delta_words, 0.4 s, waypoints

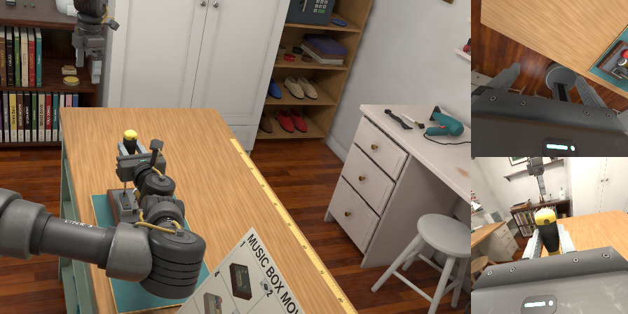R -140 685 1116, -46 0 89, 89 -3 46, 33. L -322 631 1411, 0 100 0, 59 0 -81, 110. Base. Camera 910, 10 51 86, 98 -20 0

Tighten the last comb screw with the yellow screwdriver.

R right 1 down 3 away 2 tipnear 1 cw 21 close 33 L right 1 down 1 away 1 B500500500
